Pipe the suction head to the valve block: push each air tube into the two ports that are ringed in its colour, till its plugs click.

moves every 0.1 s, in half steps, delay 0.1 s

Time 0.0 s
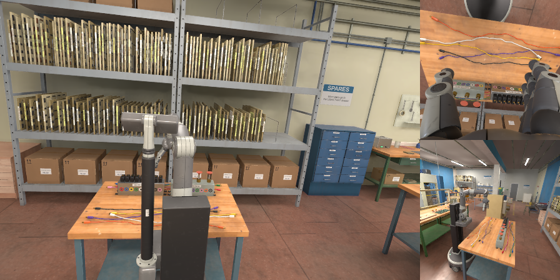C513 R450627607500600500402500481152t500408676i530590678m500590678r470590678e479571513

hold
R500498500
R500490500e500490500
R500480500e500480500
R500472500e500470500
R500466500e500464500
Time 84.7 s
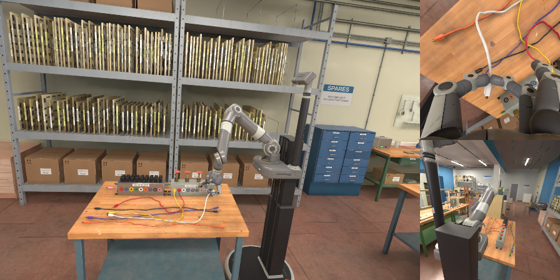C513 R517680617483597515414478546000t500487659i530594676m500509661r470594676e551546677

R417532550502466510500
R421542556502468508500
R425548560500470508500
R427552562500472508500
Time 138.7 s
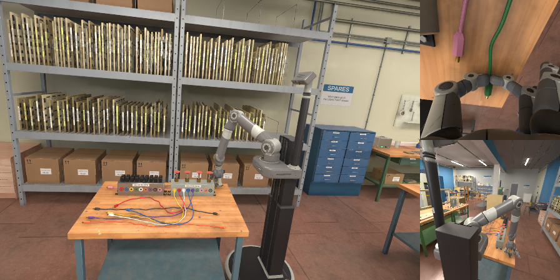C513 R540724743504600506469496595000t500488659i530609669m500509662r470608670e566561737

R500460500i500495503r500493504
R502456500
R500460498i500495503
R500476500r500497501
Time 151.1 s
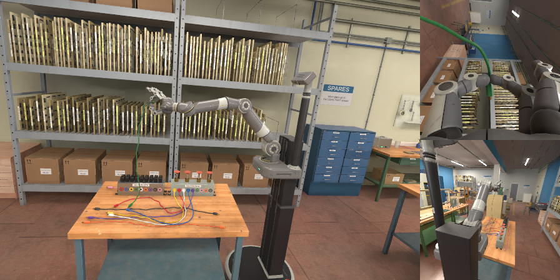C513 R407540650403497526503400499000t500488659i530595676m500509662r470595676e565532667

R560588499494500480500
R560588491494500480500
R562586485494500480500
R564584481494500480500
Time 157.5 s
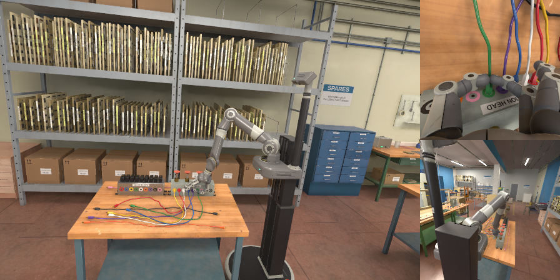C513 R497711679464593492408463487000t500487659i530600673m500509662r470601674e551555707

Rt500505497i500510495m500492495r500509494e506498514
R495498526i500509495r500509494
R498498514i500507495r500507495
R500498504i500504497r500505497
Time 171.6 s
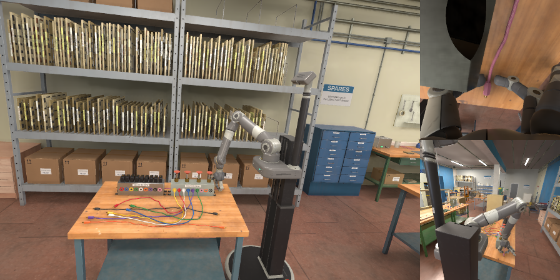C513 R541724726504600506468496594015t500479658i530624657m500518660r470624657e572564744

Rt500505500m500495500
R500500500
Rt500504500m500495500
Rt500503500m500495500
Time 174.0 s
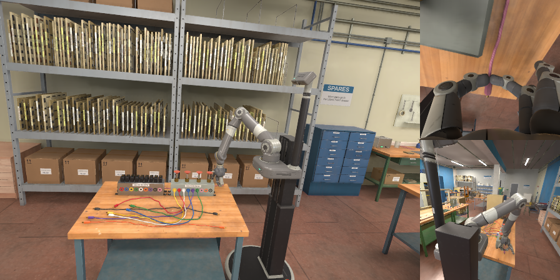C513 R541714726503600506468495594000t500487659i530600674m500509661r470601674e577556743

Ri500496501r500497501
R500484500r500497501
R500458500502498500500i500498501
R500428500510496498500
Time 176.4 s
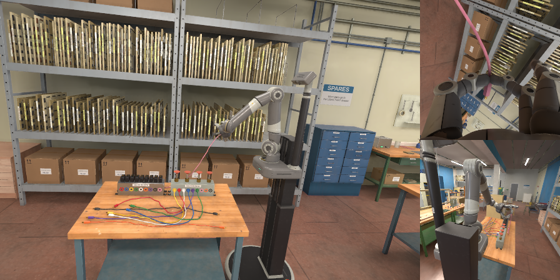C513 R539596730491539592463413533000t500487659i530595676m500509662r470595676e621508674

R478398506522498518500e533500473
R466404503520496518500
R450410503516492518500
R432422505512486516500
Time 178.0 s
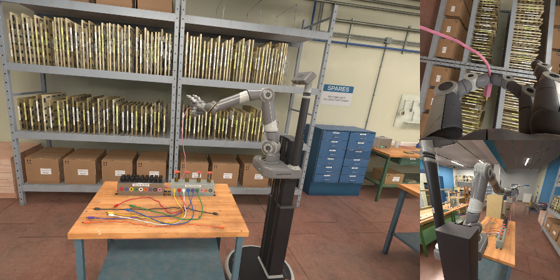C513 R468549732437513576489401508000t500487659i530595676m500509661r470595676e607510683

R396480504500472506500e453520543
R396478502500470506500
R398472502500472506500
R416456502500478504500
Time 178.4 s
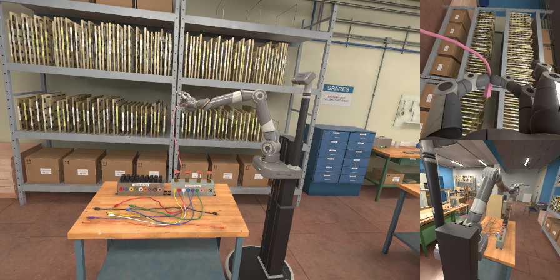C513 R445543732423511563491401506000t500487659i530595676m500509661r470595676e596514693

R444438501500484504500
R472434497500488504500
R492444496
R498456498
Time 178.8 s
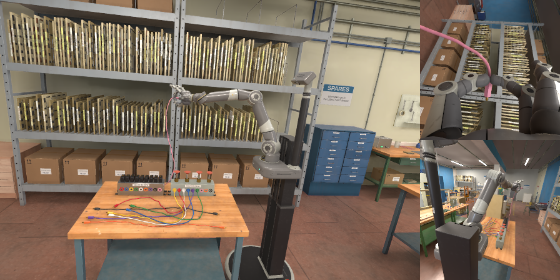C513 R434531732417509555493400505000t500487659i530594676m500509661r470595676e590518696

R498464498
R498466500t500514490m500477484r500499501
R500464500t500511493i500497501m500482489r500497501
R500466498t500508495m500486492
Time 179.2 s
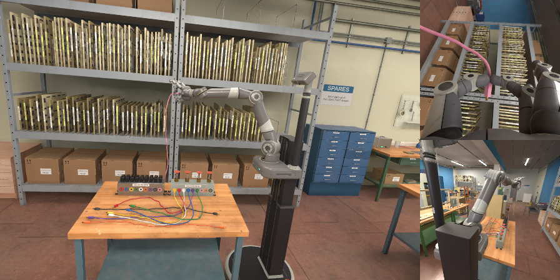C513 R434522732416509554493400505000t500487659i530594676m500509662r470595676e591517696

R500466498i500499500r500499501e498502508
R500458500r500501500
R502448504t500509494i500502499m500485491
R500428500t500511493m500483489r500501499
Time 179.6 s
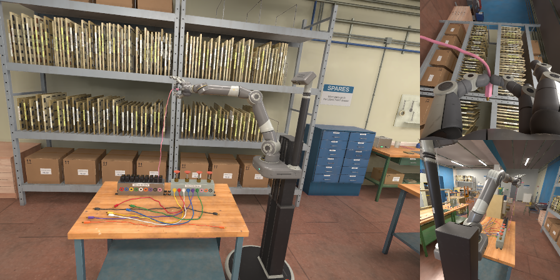C513 R434514732416509554493400505000t500487659i530593677m500509662r470593677e590518697

R500408498t500512492m500481487
R500396500t500513491m500479485
R500394500t500515490m500477484
R500410500t500516489m500475482
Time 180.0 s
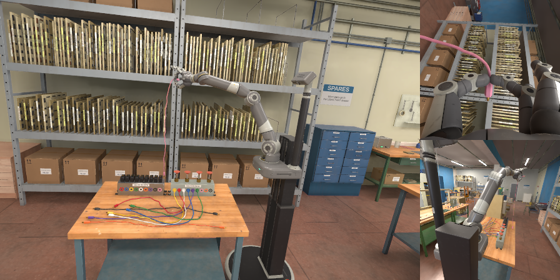C513 R434493732416509554492400505000t500487659i530594676m500509662r470594676e586520698

R500434500
R500460500
hold
hold
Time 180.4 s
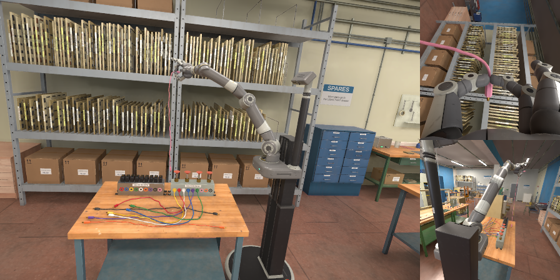C513 R434481732416509554492400505000t500487659i530594676m500509662r470594676e577525697

hold
hold
hold
hold
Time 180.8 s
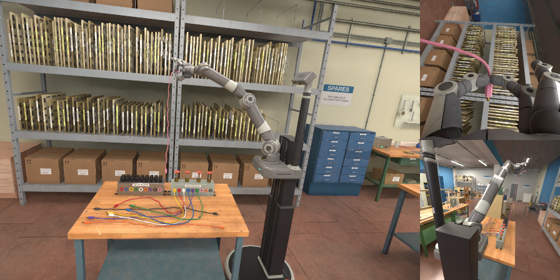C513 R434481732416509554493400505000t500487659i530594676m500509662r470594676e577525697

hold
hold
hold
hold
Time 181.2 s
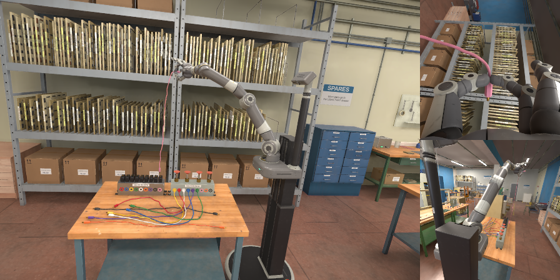C513 R434481732416509554493400505000t500487659i530594676m500509662r470594676e577525697

hold
hold
hold
hold
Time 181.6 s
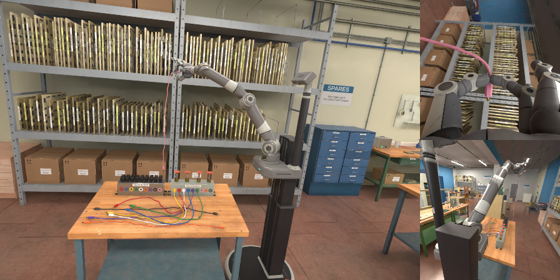C513 R434481732416509554493400505000t500487659i530594676m500509662r470594676e577525697

R501500476500498500500
R501500450500496500500
R503498432502494500500
R504498426500492500500
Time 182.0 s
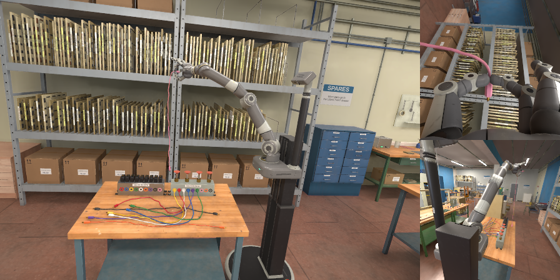C513 R434481725415508552493400505000t500487659i530594676m500509662r470594676e579524695

R502498426500492500500
R502500428500492500500
R502500428500492500500
R502498426498492500500
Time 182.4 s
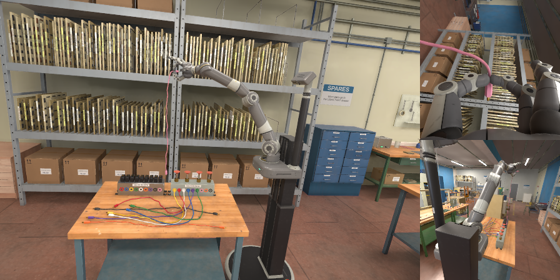C513 R434481709412508547493400504000t500487659i530594676m500509662r470594676e582521691

R502500428498492498500
R502500428500492498500
R502500428500492500500
R502498428500492500500
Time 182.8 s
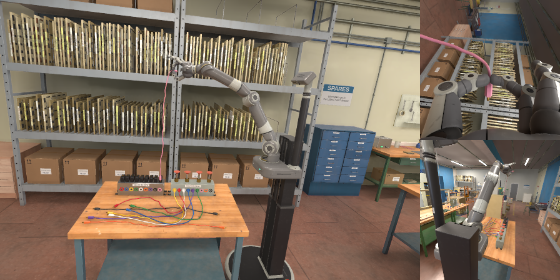C513 R435481693410509542492400504000t500487659i530594676m500509662r470594676e582520687

R502498428500492500500
R502500428500492500500
R502500428500492500500
R498502430500492502500
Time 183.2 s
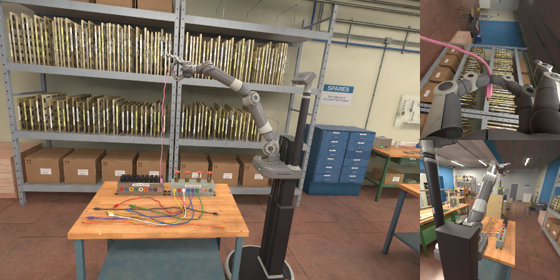C513 R435481676407509537491400503000t500487659i530594676m500509662r470594676e581520683

R481516440500492504500
R461532455502494506500
R435550473504498510500
R418562484504498514500
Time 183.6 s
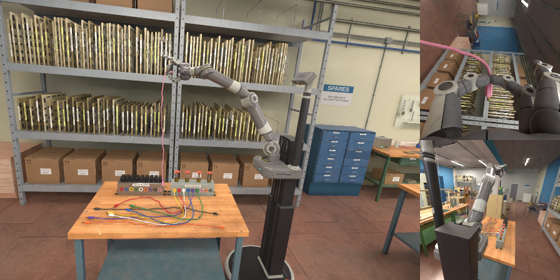C513 R429485664406505532495400502000t500487659i530594676m500509662r470594676e578522679

R410568488506498514500
R412568490506498514500
R414568490506498516500
R418568490506498516500
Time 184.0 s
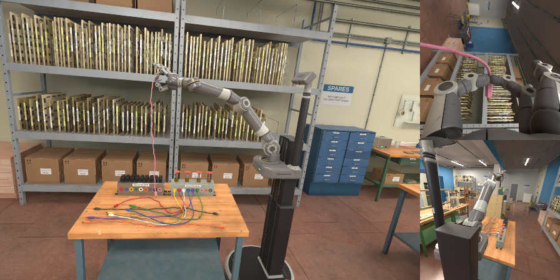C513 R410500662405495532505400498000t500487659i530594676m500509662r470594676e565531676

R434570493504498512500
R456572495e466538499
R482572500500500502500
R502572502498500498500
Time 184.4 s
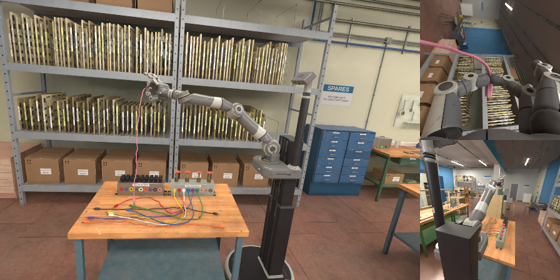C513 R397516660406488531511401496000t500487659i530594676m500509662r470594676e554543672

R516574504498500494500
R528576505496500490500
R544582507496500486500
R556586509494502484500
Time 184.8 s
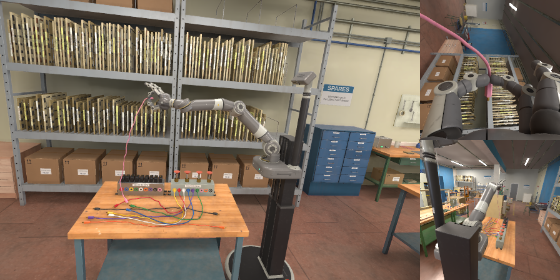C513 R401533660405493531507400498000t500487659i530594676m500509662r470594676e557539677

R562586505494502482500
R562588497494502480500e540466517
R564586491492502480500e536472513
R564584485492500480500
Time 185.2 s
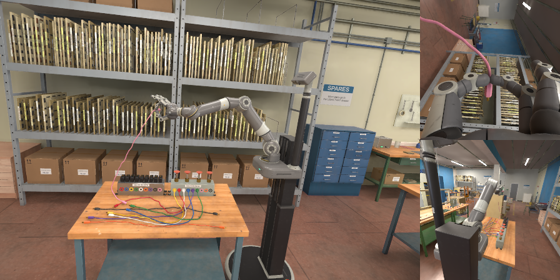C513 R415553661405506531494400502000t500487659i530594676m500509662r470594676e567530681

R566580479494500480500
R569578473494502480500
R569580471492502480500
R569580471492500482500
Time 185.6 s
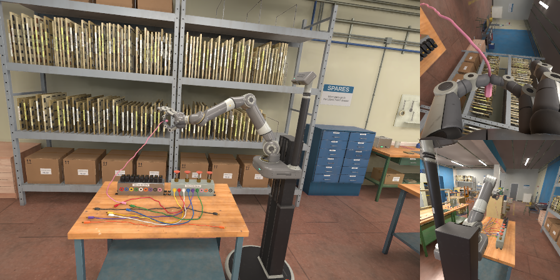C513 R430571656407520531481402506000t500487659i530594676m500509662r470594676e575524681

R569578471494500482500
R569578471494500480500e516488496
R569578469492500480500e514492498
R567578471492500480500e512494494
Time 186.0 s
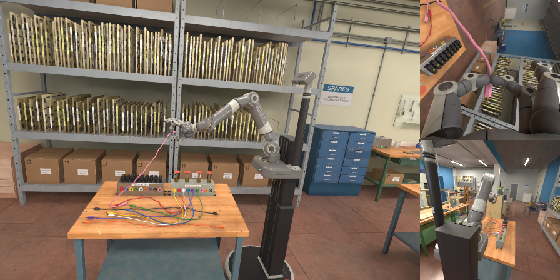C513 R445589650410534529468406510000t500487659i530594676m500509662r470594676e580521680

R567578471494500482500e510494492
R569578471494500482500e506496492
R569580471492500482500t500515490m500477484e502498494
R569580473492500480500m500476483
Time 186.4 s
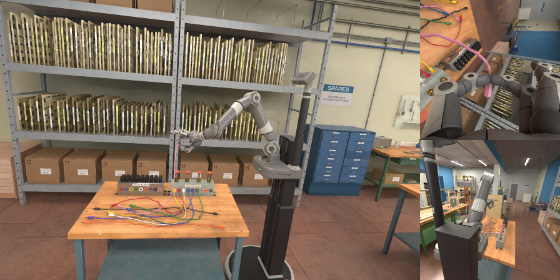C513 R461607644416546527456411515000t500487659i530594676m500509662r470594676e582519678

R567580475494500480500t500516489m500475482
R567580477494498482500
R564584481492496482500
R562586487492494480500t500515490m500477484
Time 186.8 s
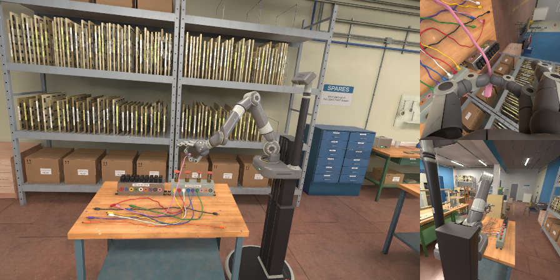C513 R476625639422559523444419518000t500487659i530594676m500509662r470594676e582520676

R558590493494490480500t500516489m500475482e480512514
R554590499494488480500e476516521
R552594505492486478500e471518525
R548594511494482478500e469522531
